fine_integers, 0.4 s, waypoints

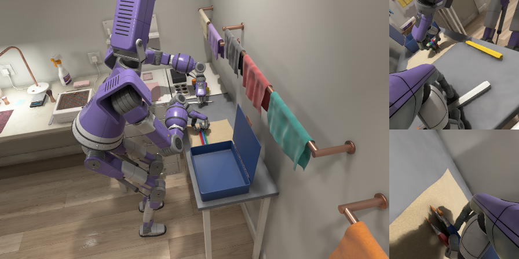R 399 11 734, 4 -44 -90, 100 0 4, 3, tips 18 33 107, 18 57 108, 7 44 68, -10 42 60. L 434 301 722, 0 0 -100, 14 99 0, 12, tips 17 -28 106, 17 -67 108, 6 -43 74, -10 -40 66. Base. Camera 232 -1137 1757, 8 75 -65, 99 -16 -6
39901,1138,73440,19653,19434,-4123,268,1792,3309,10656,1836,5725,10815,656,4429,6757,-1024,4191,5950,43447,30117,72214,-2274,-31295,9,1247,1707,-2767,10646,1737,-6682,10788,630,-4347,7388,-1021,-4001,6558,0,0,0

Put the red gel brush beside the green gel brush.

39848,1055,73206,19652,19426,-4124,65,1752,3374,10604,1892,5385,10626,654,4437,6780,-1026,4188,5959,43482,30038,71538,-2268,-31299,9,1263,1711,-2748,10647,1720,-6623,10869,629,-4348,7400,-1021,-4008,6544,2,-10,-1
